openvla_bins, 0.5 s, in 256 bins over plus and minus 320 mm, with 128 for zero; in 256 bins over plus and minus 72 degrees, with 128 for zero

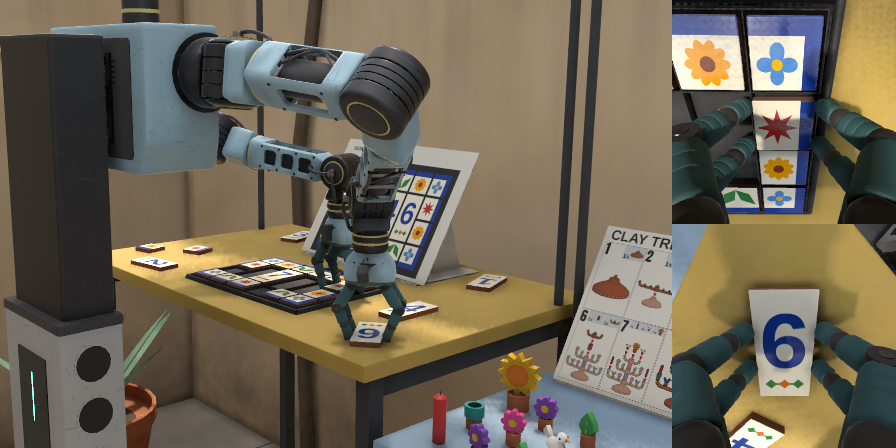R 55 173 1388, 0 98 19, -99 -3 16, 47, tips 19 -31 131, 19 32 131, -19 32 131, -19 -31 131. L 11 117 1637, -1 98 18, 68 14 -72, 49, tips 19 32 131, 19 -33 131, -19 -32 131, -19 33 131. Base. Camera 442, 1 -98 -19

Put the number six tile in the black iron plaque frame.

128 127 128 128 128 128 68 128 131 127 128 123 126 128 123 126 128 133 127 119 117 134 128 120 127 140 128 130 128 128 126 128 128 126 128 128 130 128 128 128 128
